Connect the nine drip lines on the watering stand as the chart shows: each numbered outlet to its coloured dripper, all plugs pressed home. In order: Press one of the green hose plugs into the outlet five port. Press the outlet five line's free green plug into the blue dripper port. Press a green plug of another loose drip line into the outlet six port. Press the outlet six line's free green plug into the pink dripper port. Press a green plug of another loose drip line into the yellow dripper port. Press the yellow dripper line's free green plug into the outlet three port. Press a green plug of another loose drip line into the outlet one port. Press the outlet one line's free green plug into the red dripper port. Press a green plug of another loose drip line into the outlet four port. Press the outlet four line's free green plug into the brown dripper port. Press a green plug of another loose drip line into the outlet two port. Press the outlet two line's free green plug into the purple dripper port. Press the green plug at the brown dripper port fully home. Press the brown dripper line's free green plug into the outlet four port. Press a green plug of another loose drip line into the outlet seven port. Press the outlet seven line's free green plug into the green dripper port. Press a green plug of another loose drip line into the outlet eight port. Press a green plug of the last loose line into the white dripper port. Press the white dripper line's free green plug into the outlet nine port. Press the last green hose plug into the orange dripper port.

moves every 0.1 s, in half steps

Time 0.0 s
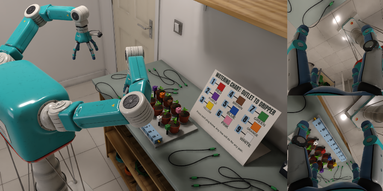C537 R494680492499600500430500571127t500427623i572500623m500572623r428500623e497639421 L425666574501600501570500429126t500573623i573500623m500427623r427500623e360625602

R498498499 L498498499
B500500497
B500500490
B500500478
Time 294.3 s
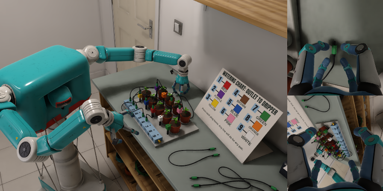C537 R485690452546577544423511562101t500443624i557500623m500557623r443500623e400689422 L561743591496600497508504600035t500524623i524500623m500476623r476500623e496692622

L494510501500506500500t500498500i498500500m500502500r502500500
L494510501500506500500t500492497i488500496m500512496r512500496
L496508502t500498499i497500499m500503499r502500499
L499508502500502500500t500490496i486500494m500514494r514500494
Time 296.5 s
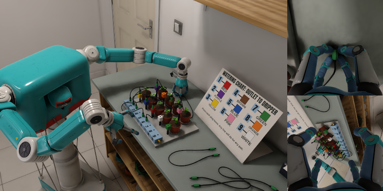C537 R485690452546577544423511562101t500443624i557500623m500557623r443500623e400689422 L560747591496600497512504599019t500516622i516500621m500484621r485500621e496694622

hold
L492496509
L486494520
L480494533500502500500
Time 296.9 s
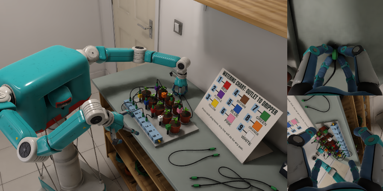C537 R485690452546577544422511562101t500443624i557500623m500557623r443500623e400689422 L559747593496600497512504599019t500517622i516500622m500484622r485500622e495694624

L477496541500506500500
L474498544500514500500
L473498542500520500500
L474496541498522499500
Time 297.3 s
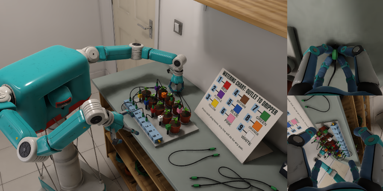C537 R485690452546577544422511562101t500443624i557500623m500557623r443500623e400689422 L554747601496600497521503598019t500517622i516500622m500484622r485500622e490692633

L476496542498522499500
L478498539500520500500
L480498533500518500500
L484498526500514500500
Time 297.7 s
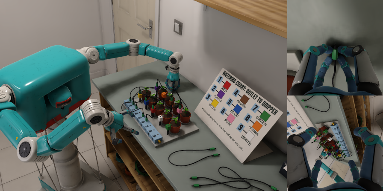C537 R485690452546577544422511562101t500443624i557500623m500557623r443500623e400689422 L549747609495600498536504593019t500517622i516500622m500484622r485500622e486689641

L488496521500510500500
L491498511
L496496505500502500500
hold
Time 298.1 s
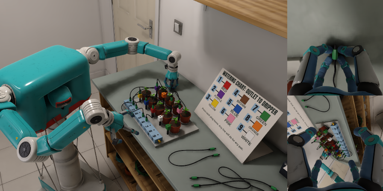C537 R485690452546577544422511562101t500443624i557500623m500557623r443500623e400689422 L547747612495600498540504591019t500517622i516500622m500484622r485500622e484688643

hold
L500498500
Li499501500r501500500
L500490500t500499500m500501500r501500500
L500482500502500501500t500501500i501500500m500499500r499500500
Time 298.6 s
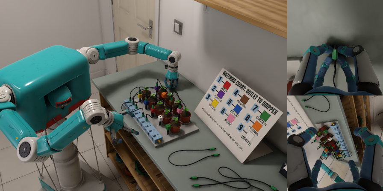C537 R485690452546577544422511562101t500443624i557500623m500557623r443500623e400689422 L548746612495600498540504592019t500517622i516500622m500484622r485500622e484688643

L500476500507500504500t500503500i502500500m500498500r498500500
L500476497516500506500t500504500i504500500m500496500r496500500
L499480494532502511500t500505500i505500500m500495500r494500500
L501484493548502517500t500507501i508500501m500492501r492500501
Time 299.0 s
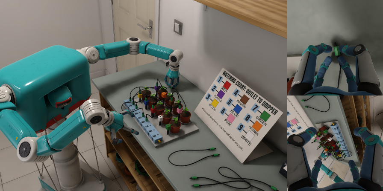C537 R485690452546577544423511562101t500443624i557500623m500557623r443500623e400689422 L548742612490599511541494591026t500520622i519500622m500481622r481500622e488687638

L502488488557502519500r493500501e549506421
L503492487557502516500i505500501m500495501r495500501e546494419
L503494490553502515500t500502500e541490419
L502496491544502513500i502500500r498500500e531494427
